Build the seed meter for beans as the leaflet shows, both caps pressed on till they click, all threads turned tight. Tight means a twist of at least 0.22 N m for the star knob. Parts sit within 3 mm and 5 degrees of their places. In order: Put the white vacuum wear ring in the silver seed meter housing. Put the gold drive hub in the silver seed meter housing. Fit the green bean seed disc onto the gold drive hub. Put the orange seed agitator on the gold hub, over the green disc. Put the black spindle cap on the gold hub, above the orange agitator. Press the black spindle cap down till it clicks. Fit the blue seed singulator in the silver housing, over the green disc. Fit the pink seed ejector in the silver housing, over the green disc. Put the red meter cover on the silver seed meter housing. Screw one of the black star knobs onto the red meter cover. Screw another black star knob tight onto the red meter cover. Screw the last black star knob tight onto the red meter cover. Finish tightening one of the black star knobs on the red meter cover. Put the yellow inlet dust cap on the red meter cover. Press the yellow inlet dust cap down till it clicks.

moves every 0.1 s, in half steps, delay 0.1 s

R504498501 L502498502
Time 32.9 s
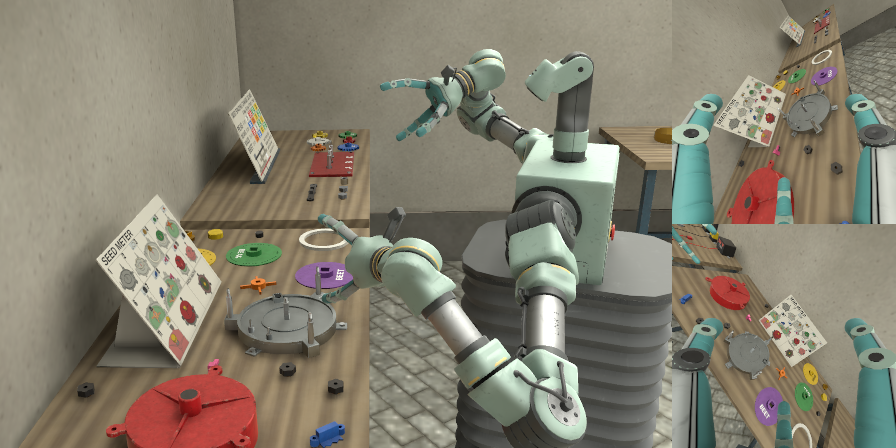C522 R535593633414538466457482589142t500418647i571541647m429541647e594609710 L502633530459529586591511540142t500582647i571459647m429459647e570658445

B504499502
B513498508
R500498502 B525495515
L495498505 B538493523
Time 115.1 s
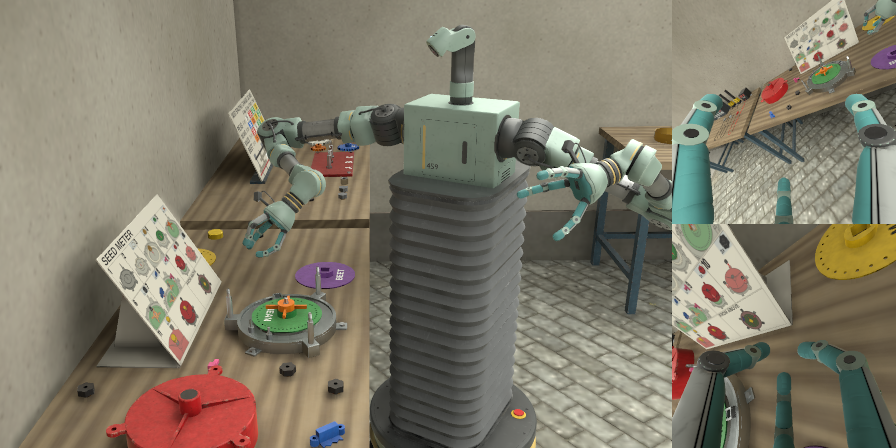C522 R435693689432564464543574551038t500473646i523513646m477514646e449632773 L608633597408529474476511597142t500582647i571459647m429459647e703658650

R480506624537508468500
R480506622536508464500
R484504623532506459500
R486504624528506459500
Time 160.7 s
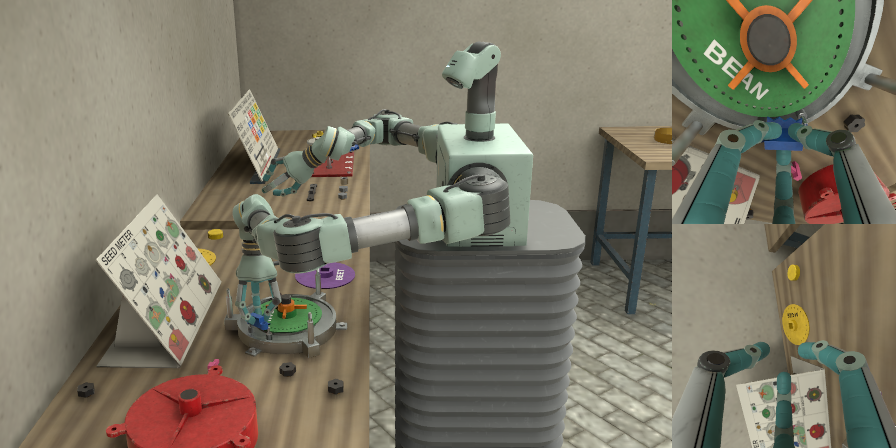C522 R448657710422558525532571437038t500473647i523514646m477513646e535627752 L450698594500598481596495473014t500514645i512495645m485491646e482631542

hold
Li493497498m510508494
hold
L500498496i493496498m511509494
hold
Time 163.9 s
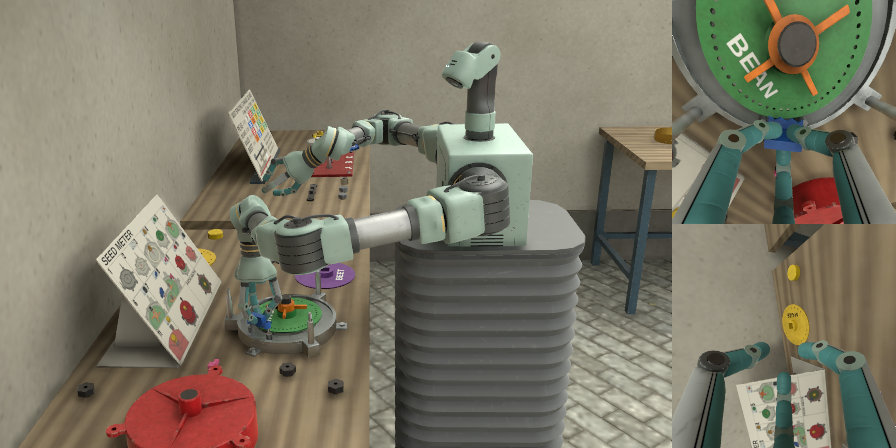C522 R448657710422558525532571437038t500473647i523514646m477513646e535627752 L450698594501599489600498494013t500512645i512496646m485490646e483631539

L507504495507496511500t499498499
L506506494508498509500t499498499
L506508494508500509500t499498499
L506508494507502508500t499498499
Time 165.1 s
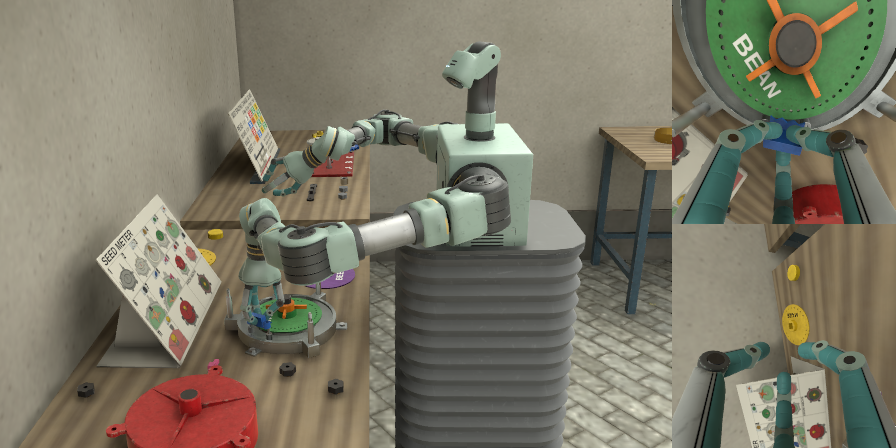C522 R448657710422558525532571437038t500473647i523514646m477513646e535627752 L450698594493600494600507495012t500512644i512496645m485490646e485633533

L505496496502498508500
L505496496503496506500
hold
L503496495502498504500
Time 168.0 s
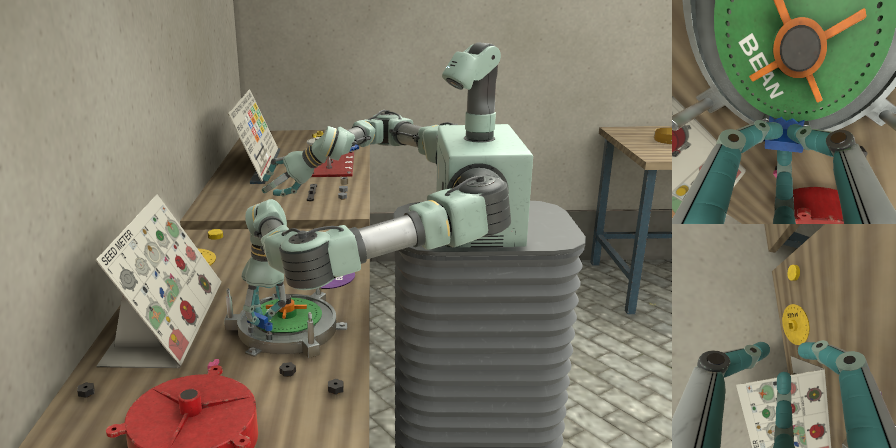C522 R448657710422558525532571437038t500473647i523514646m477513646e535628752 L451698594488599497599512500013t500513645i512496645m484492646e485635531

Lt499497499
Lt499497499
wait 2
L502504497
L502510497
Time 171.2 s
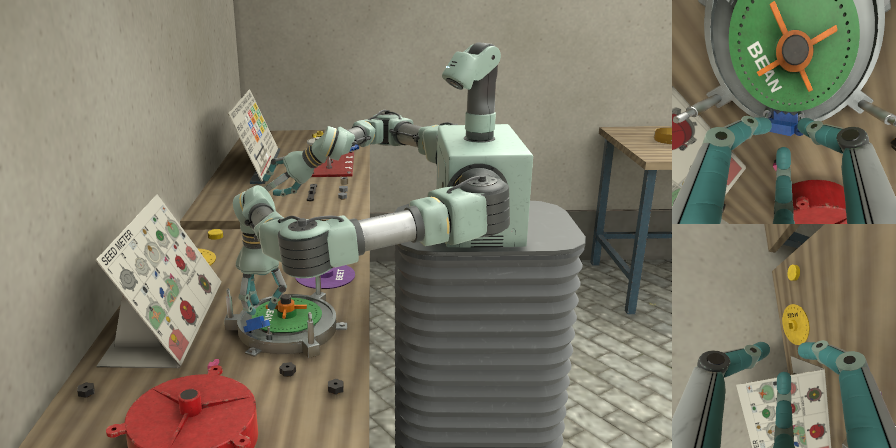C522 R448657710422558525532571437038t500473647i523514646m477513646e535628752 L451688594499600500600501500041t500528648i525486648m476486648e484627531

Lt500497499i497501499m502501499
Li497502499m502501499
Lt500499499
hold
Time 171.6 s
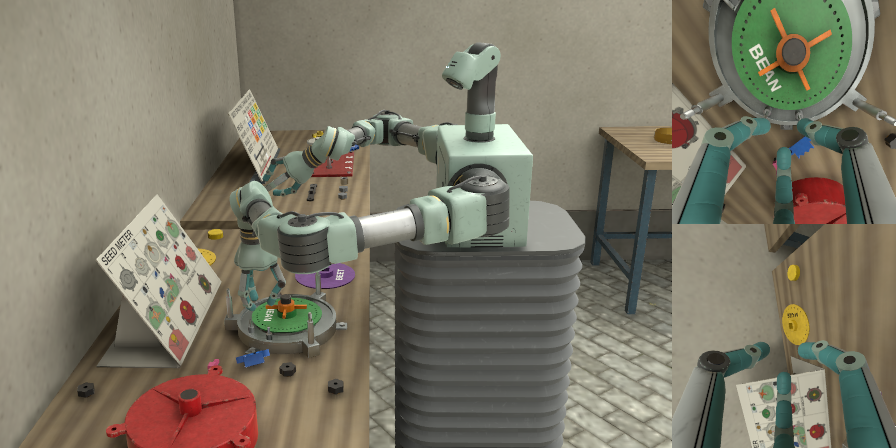C522 R448657710422558525532571437038t500473647i523514646m477513646e535628752 L451687594500600500600500500035t500525647i522487647m478487647e484626532

hold
hold
hold
L501502487500516500500t500508500i507496499m493496499
L501508475500532500500t500511500i509495499m491495499
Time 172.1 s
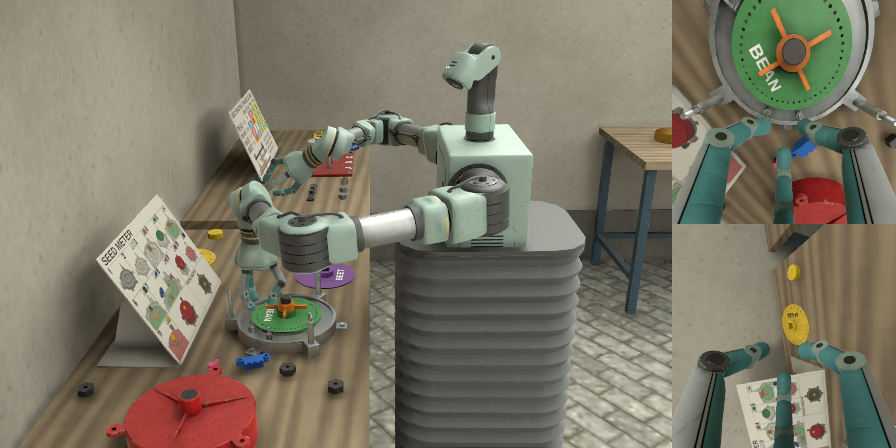C522 R448657710422558525532571437038t500473647i523514646m477513646e535628752 L451687594500600500600500500035t500525646i522487647m478487647e484627531

L498516460500556500500i508495500m492495500
L496522447500572500500e518550469
L495524440500584500500e521550464
L496526435500590500500m499500500e524552463
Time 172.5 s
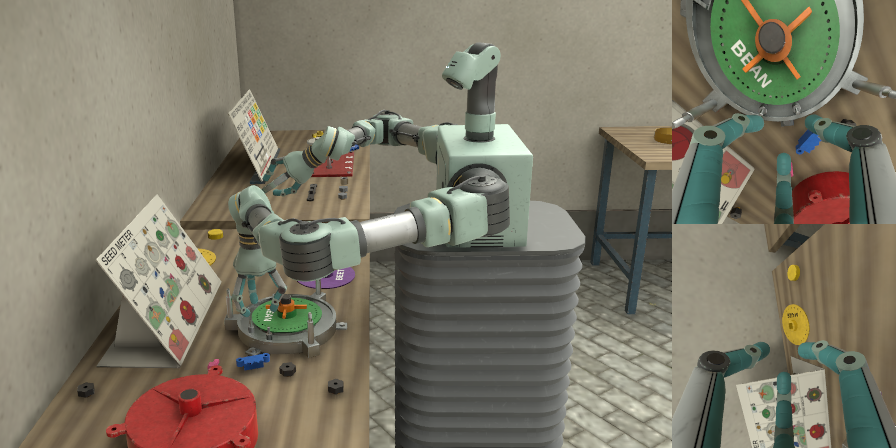C522 R448657710422558525532571437038t500473647i523514646m477513646e535628752 L450690589500600500596500473055t500536646i530482647m469482647e487632527

L494526434500592500500e526550462
L494526434500592500500
L494526434500592500500
L495526437500590500500
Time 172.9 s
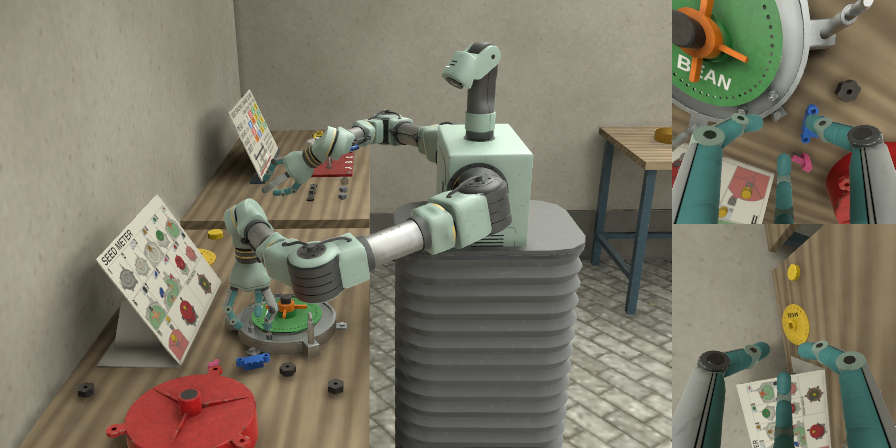C522 R448657710422558525532571437038t500473647i523514646m477513646e535627752 L449694579500600500573500432056t500536646i531482647m469482647e491639521

L496524442500582500500
L497520452500568500500
L498512467499546502500
hold
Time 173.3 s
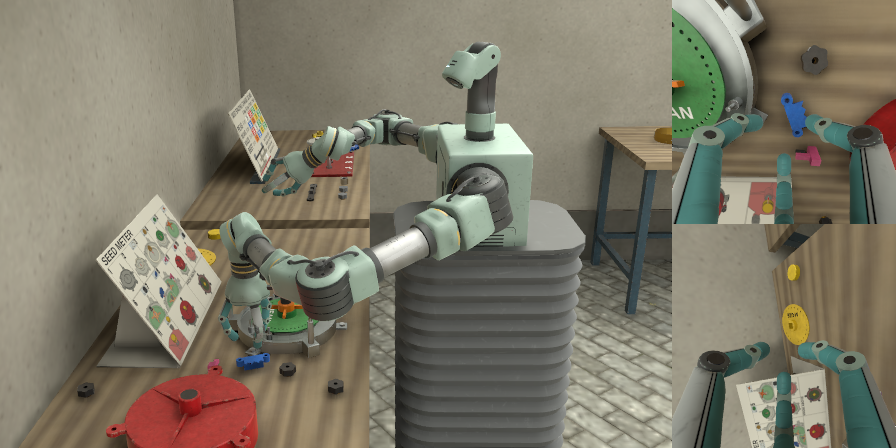C522 R448657710422558525532571437038t500473647i523514646m477513646e535627752 L448698571500600500540500408056t500536646i531482647m469482647e494643517

hold
L502498497500504500500
hold
hold
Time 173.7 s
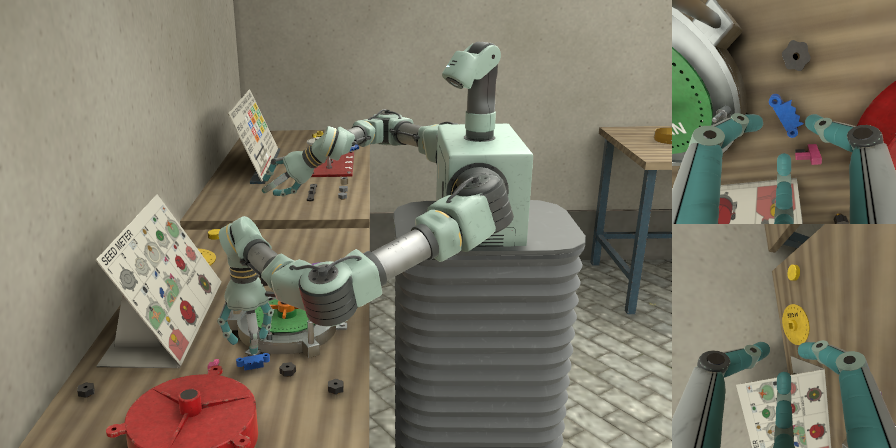C522 R448657710422558525532571437038t500473647i523514646m477513646e535627752 L448699569500600500532500405056t500536646i531482647m469482647e495644516

hold
L504518500500506500500
L506538501500510500500
L508552502500510500500
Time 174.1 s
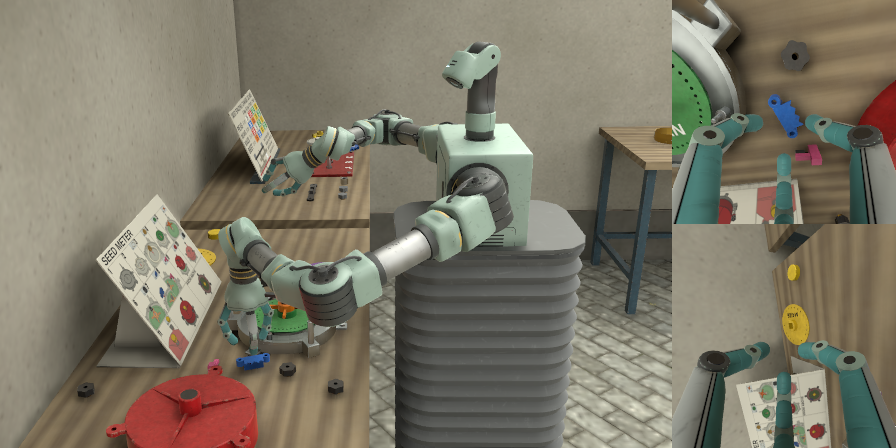C522 R448657710422558525532571437038t500473647i523514646m477513646e535627752 L448700569500600500530500405056t500536646i531482647m469482647e495645516

L506552501
L503542502
L503534499
hold
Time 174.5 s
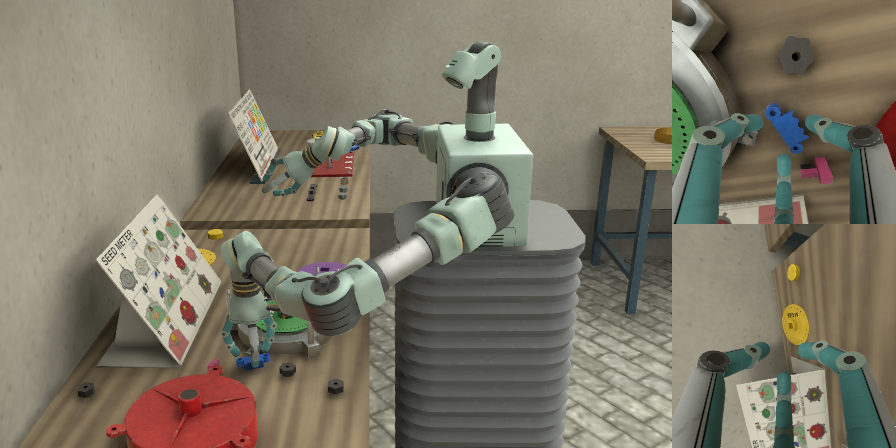C522 R448657710422558525532571437038t500473647i523514646m477513646e535627752 L449708570500600500528500404056t500536646i531482647m469482647e496650517

hold
L501502498
Lt500496500i496503500m504502500
Lt500488500i489506500m510506500
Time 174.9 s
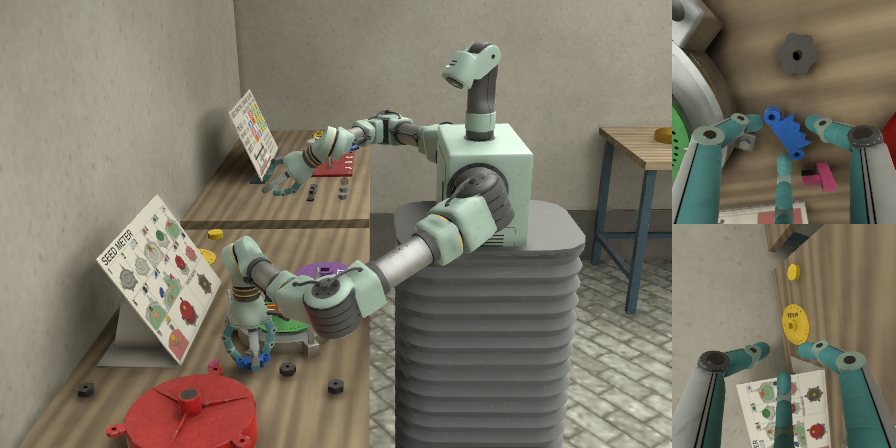C522 R448657710422558525532571437038t500473647i523514646m477513646e535627752 L449710569500600500528500404054t500535646i530482647m469482647e496651518

Li489506500m510506500
Lt500495500i498501499m504502500
Lt500498498i496503497m504502497
Lt500490496i487508494m513507494
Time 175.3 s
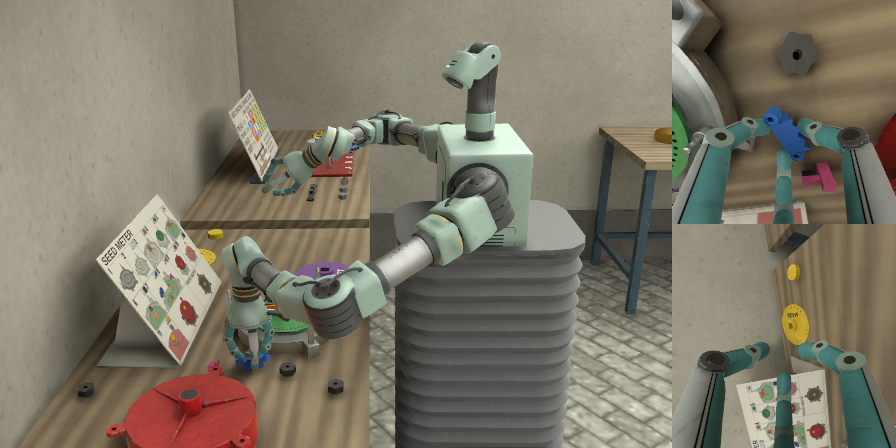C522 R448657710422558525532571437038t500473647i523514646m477513646e535627752 L448710570500600500528500404036t500526646i522487646m478487646e496651518

Lt500487495i483510493m516509493
Lt500490497i487508495
Lt500492498i493506497m506506498
Lt500491497i496507498m503506499
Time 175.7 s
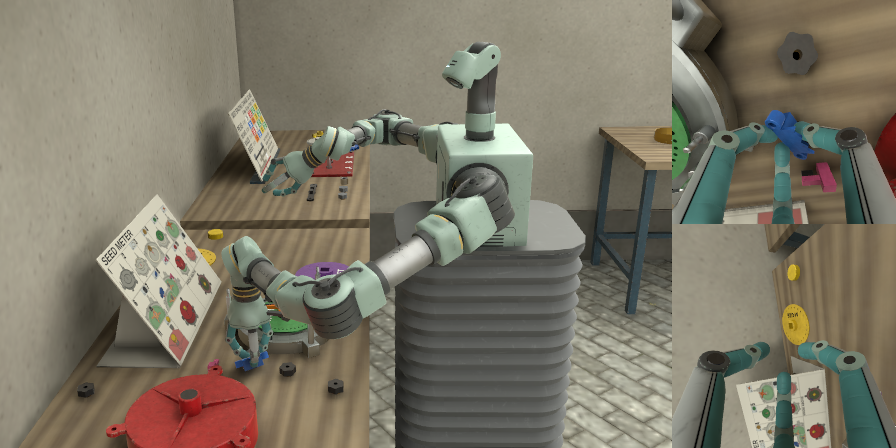C522 R448657710422558525532571437038t500473647i523514646m477513646e535627752 L448710570500600500528500404017t500521644i511491643m489491642e496651518

L503498499
Li496508497
hold
Lm502507498
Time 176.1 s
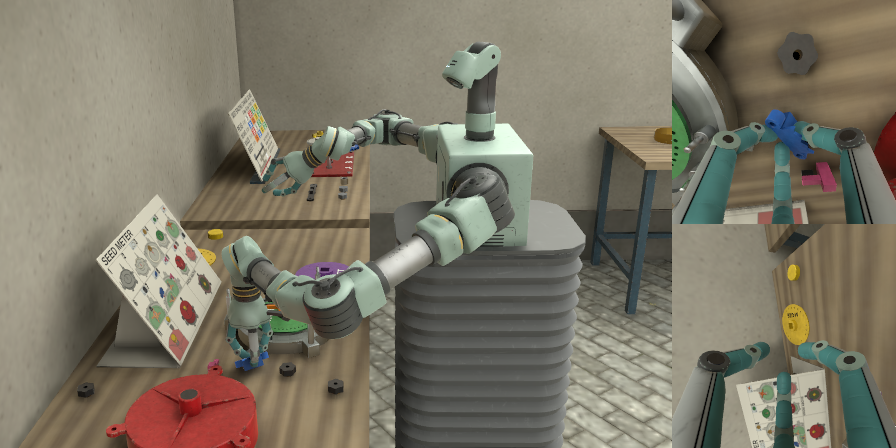C522 R448657710422558525532571437038t500473647i523514646m477513646e535627752 L448709570500600500528500404017t500521645i512491644m489491643e496651518

hold
Lt500492497i497508497m500507498
L502500501
hold
hold
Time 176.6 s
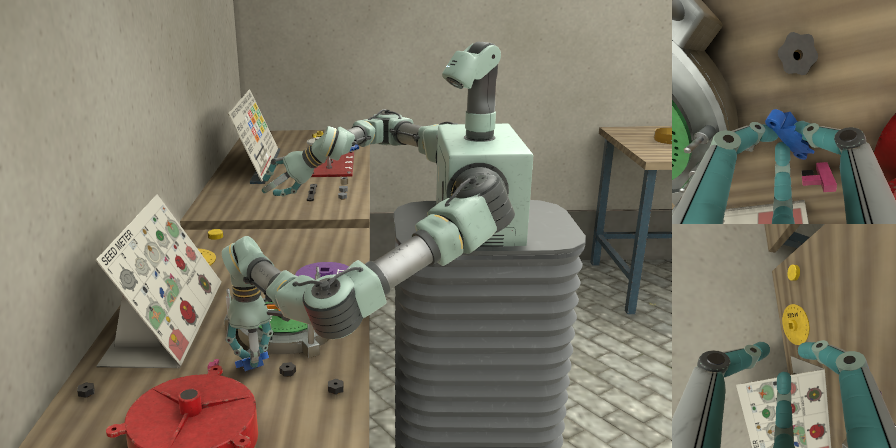C522 R448657710422558525532571437038t500473647i523514646m477513646e535627752 L449710570500600500528500404018t500521645i512491644m488491643e496651518

L503498499i498509497m500507499
hold
hold
L504494498
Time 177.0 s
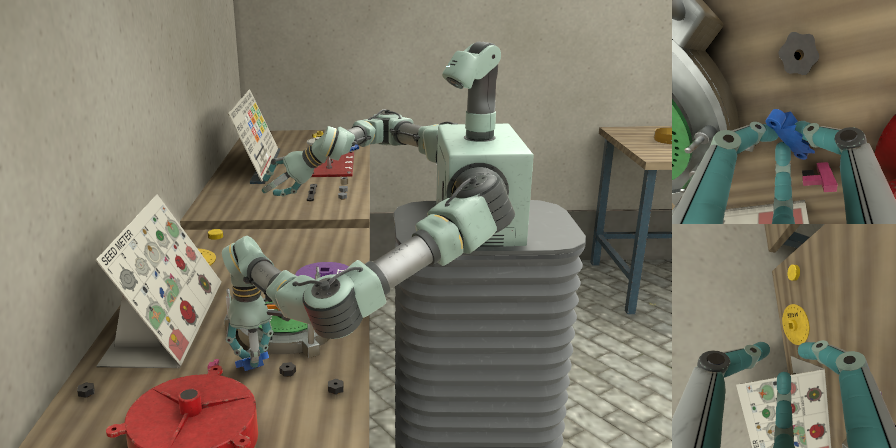C522 R448657710422558525532571437038t500473647i523514646m477513646e535627752 L449710570500600500528500404018t500521645i512492644m488492643e496651518

L503488495
L507486483497498501500
L508486470494494503500i499509497m499507499
L511488460489490503500
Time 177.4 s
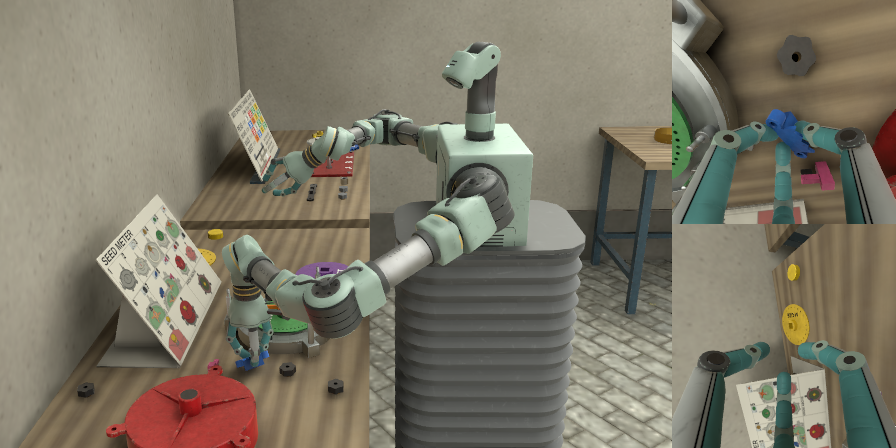C522 R448657710422558525532571437038t500473647i523514646m477513646e535627752 L449708568500600499529499404018t500521645i512492644m488492643e497650516

L512492454489488503500m498507499
L513498452487488502500i500508498e511496481
L513502452487488502500m497506499e513502482
L513508452487488502500
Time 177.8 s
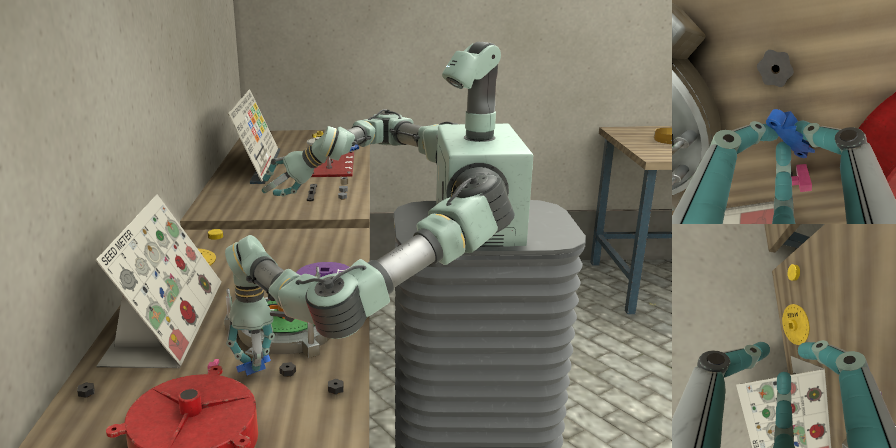C522 R448657710422558525532571437038t500473647i523514646m477513646e535627752 L451708561499600493534493406018t500522645i512492644m487492643e498649513

L511510456489488503500
L509512468492492502500m498507499
L506512481t500492497i498505498m500504499
L503508490t500497499i500502499m500502500
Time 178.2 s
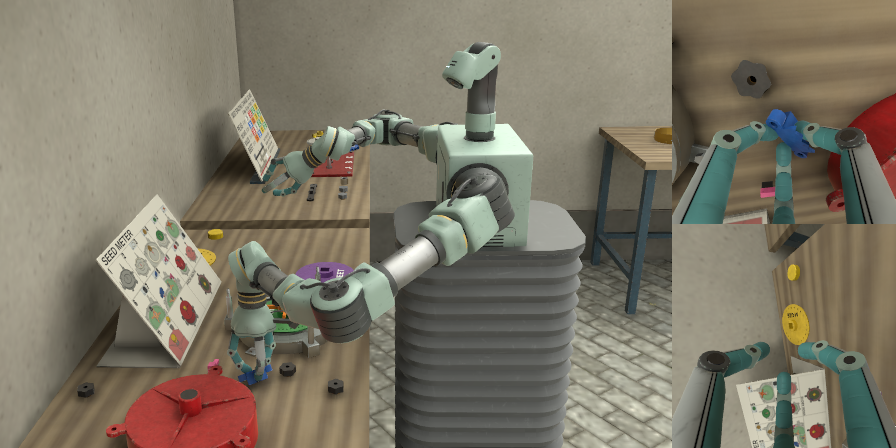C522 R448657710422558525532571437038t500473647i523514646m477513646e535628752 L452710556498599488539489409018t500522645i512492644m487492643e500649510

Lt500501500i501500500m499500500
Lt500502500i502499500m498499500
Lt500503500i503499500m496499500
Lt500504500i504498500m495498500
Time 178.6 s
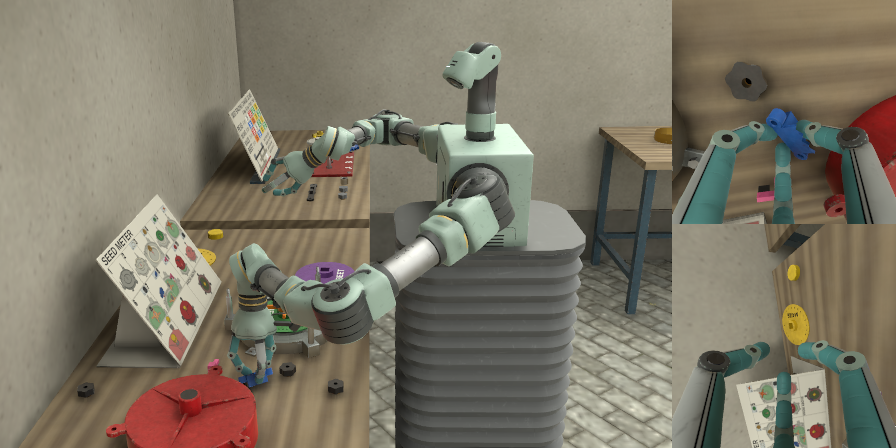C522 R448657710422558525532571437038t500473647i523514646m477513646e535628752 L452711555498599487539489409023t500524645i514490644m486490643e501650510

Lt500514501i515492502m485493503
Li515492502m485492503
Lt500508501i513494502
Li507497501m493496501
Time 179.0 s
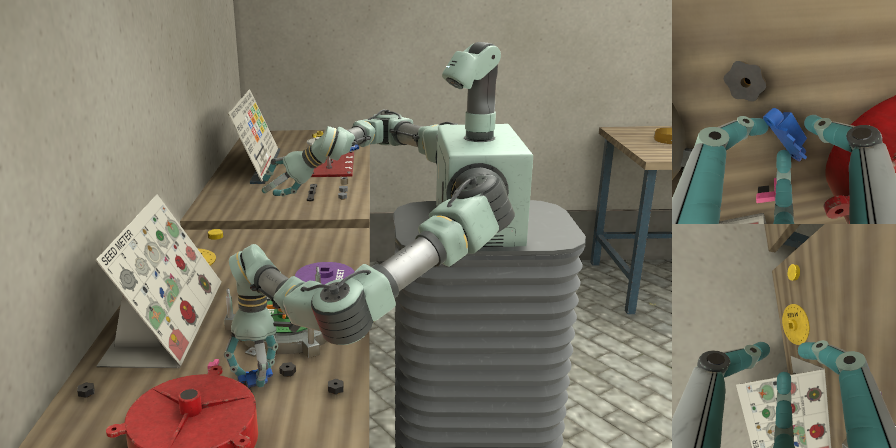C522 R448657710422558525532571437038t500473647i523514646m477513646e535628752 L452711555498599487539489409052t500537646i528483646m472483646e501650510

L502498501
L500496504i502499500
L497492510
L495488513507500500500
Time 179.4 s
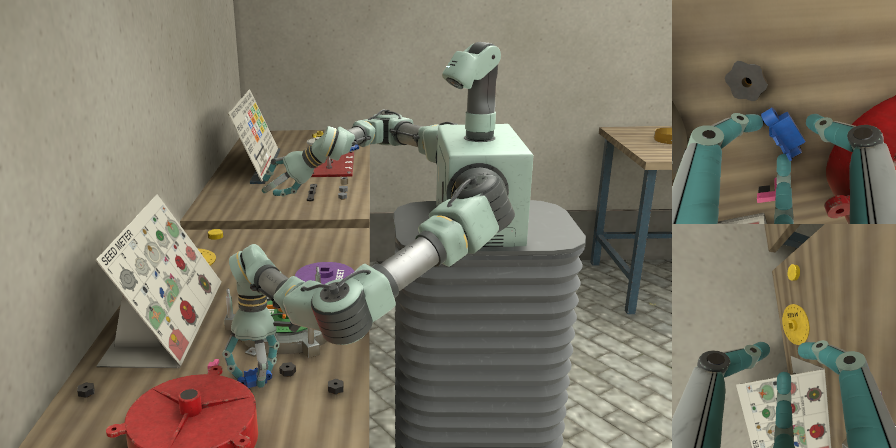C522 R448657710422558525532571437038t500473647i523514646m477513646e535628752 L452711556498599487539489409057t500537647i531482646m469482646e500650511

L494486515514500499500
L495484513520498498500
L494484510523500497500
L496486507518500497500
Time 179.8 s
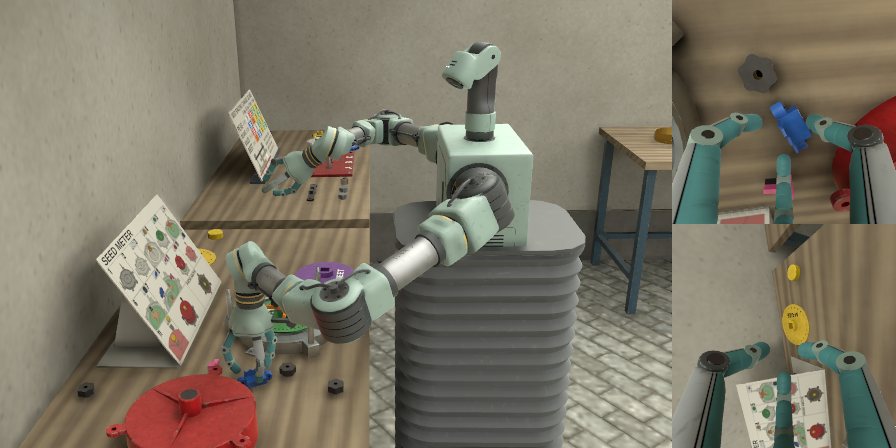C522 R448657710422558525532571437038t500473647i523514646m477513646e535628752 L450709558499600495539496408058t500537647i532482646m468481646e500650510

hold
hold
hold
hold
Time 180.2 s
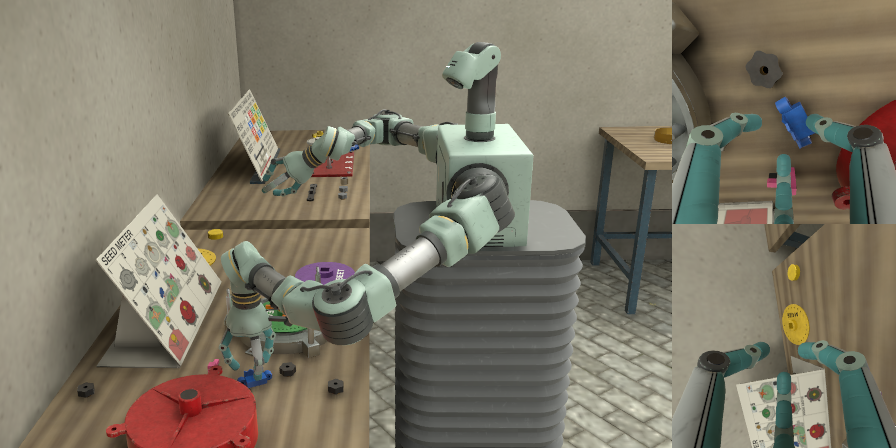C522 R448657710422558525532571437038t500473647i523514646m477513646e535628752 L450708559500600500539500408058t500537647i532482646m468481646e501650510

L502498497t500496500i497502500m503502500
Lt500495500i496502500
L499498502499498502500t500495500i496502500m503502500
L495498509t500499500i499501500m501501500
L494498515t500495498i494504498m506504498
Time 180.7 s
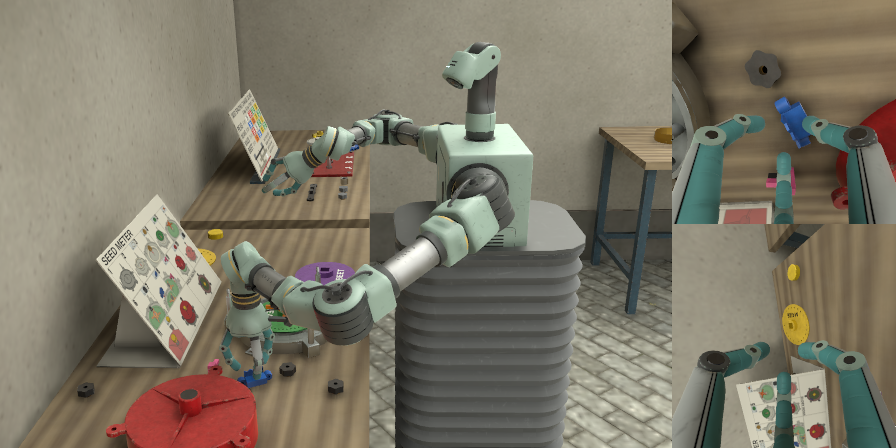C522 R448657710422558525532571437038t500473647i523514646m477513646e535628752 L450708559500600500540500408049t500532647i528484646m471483646e501650510

L495498518t500498500i498501500m501501500
L495498518t500494498i493504498m506504498
L495496518t500502501i502499501m498499501
L495496518i502499501m499499501
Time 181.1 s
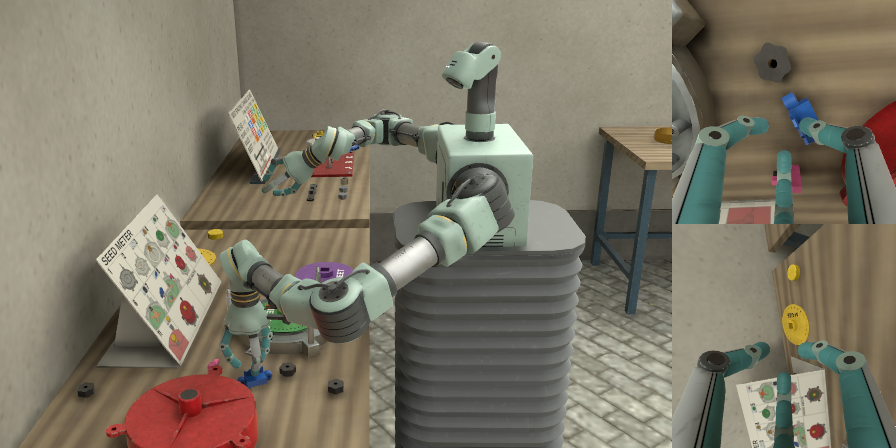C522 R448657710422558525532571437038t500473647i523514646m477513646e535628752 L448708562500600500540500408039t500528645i524486645m475486645e499650512

L495496518
L495498518
L493498517
L493498517
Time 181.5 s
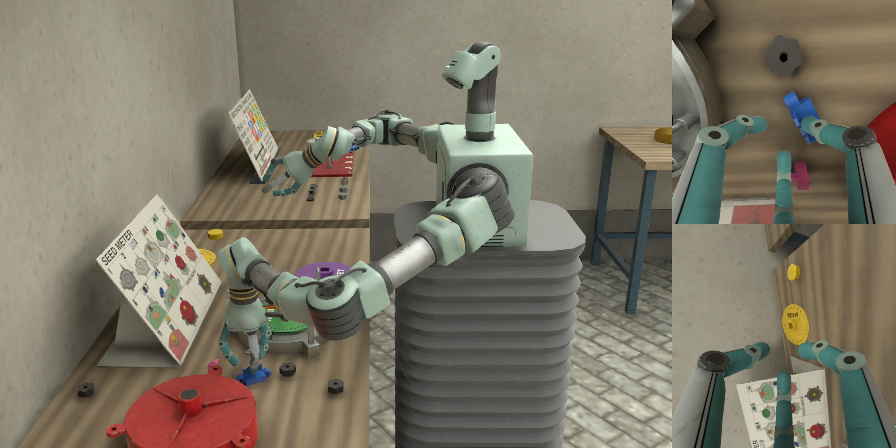C522 R448657710422558525532571437038t500473647i523514646m477513646e535628752 L447708564500600500540500408046t500531647i526485646m473485646e498650515

L495498518
L495498518
L495498518
L495496518
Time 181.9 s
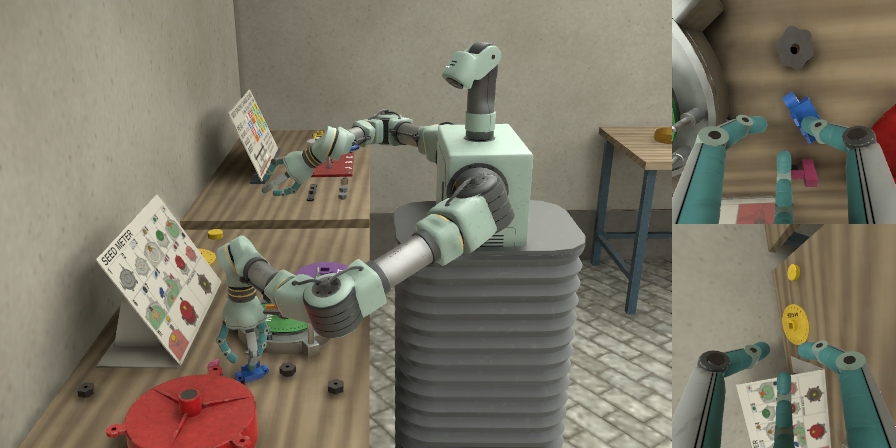C522 R448657710422558525532571437038t500473647i523514646m477513646e535628752 L446708567500600500540500408046t500531647i526485646m473485646e496650517

L495494518
L496490516
L498484512
L500472504
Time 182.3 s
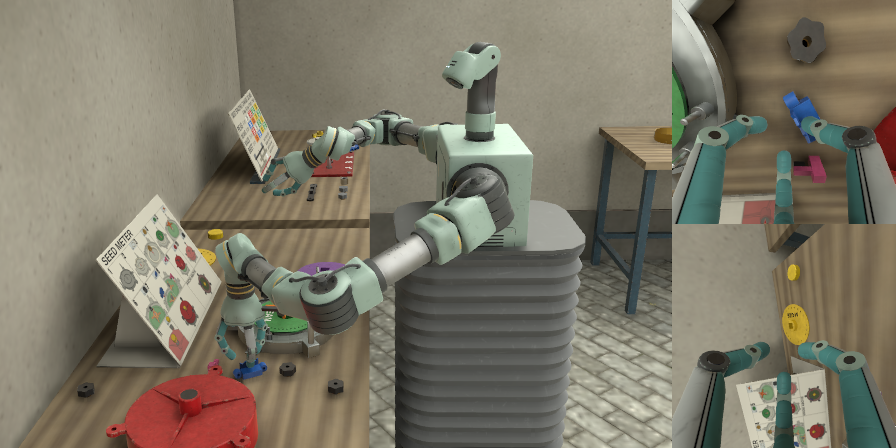C522 R448657710422558525532571437038t500473647i523514646m477513646e535628752 L445707570500600500540500408046t500531647i526485646m473485646e495649519

L504462498
L503464495
hold
hold
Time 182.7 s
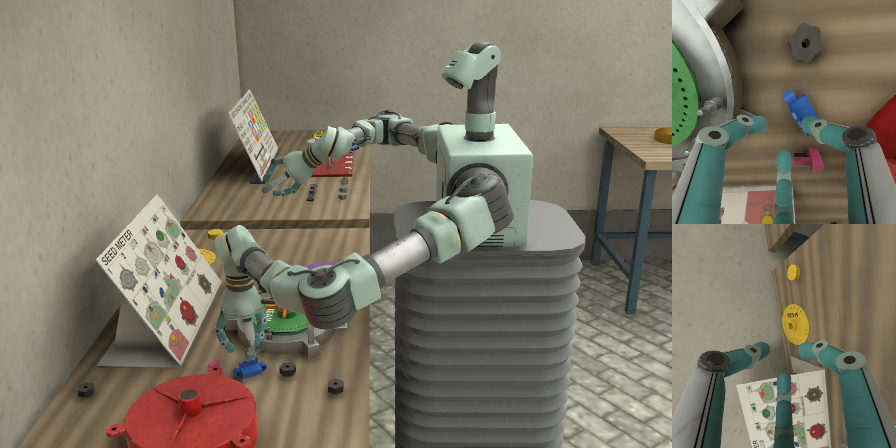C522 R448657710422558525532571437038t500473647i523514646m477513646e535628752 L445703570500600500540500408046t500531647i526485646m473485646e494646519

hold
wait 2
L504498498t500492500i493504500m507504500
L502500497t500488500i490506500m510506500
L502502497500498500500t500494500i496503500m505503500
